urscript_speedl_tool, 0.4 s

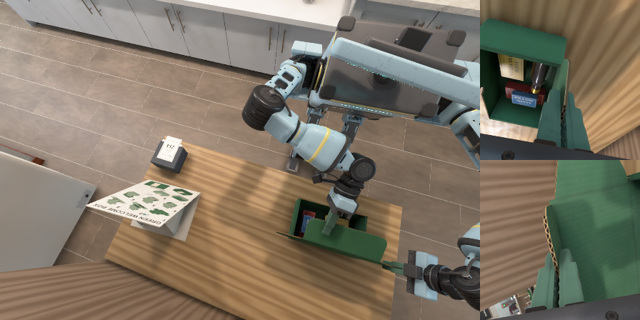R 210 710 34, -36 52 -77, 15 85 51, 2. L 406 789 -70, -41 90 14, -28 2 -96, 2. Base. Camera 1771, -7 94 35, 100 7 0

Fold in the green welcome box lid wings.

speedl(in_tool([0.000, 0.036, 0.005, 0.71, 0.00, 0.09]), a=5) # right
rq_move(255) # right
speedl(in_tool([0.000, 0.000, 0.000, 0.00, 0.00, 0.00]), a=5) # left
rq_move(254) # left
set_base([0.000, 0.000, 0.000])
